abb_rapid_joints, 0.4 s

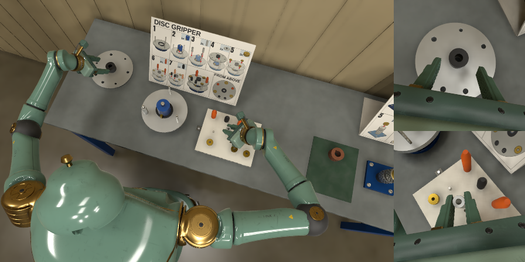R joints 87 84 -101 116 -90 45 -46, 433 -315 955, 34 51 -79, 83 -56 -1, 19. L joints 59 35 -42 65 -131 77 -55, 660 270 935, 43 -41 -81, -70 -71 -2, 65. Torso joints 350. Base. Camera 106 -219 2007, 28 3 -96, 13 -99 1
T_ROB_R: MoveAbsJ [86.8,83.6,-101.1,115.8,-90.1,45.0,-46.4], vmax, fine, tool0;
T_ROB_R: g_MoveTo 18.6;
T_ROB_L: MoveAbsJ [59.4,35.0,-41.9,64.6,-130.7,77.1,-55.2], vmax, fine, tool0;
T_ROB_L: g_MoveTo 65.0;
Set_torso [349.7];
Set_base [0.0,0.0,0.0];

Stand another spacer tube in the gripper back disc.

T_ROB_R: MoveAbsJ [95.4,71.7,-103.6,116.4,-98.9,47.1,-28.0], vmax, fine, tool0;
T_ROB_R: g_MoveTo 9.4;
T_ROB_L: MoveAbsJ [59.4,35.0,-41.9,64.7,-130.7,77.1,-55.2], vmax, fine, tool0;
Set_base [0.1,0.1,0.0];
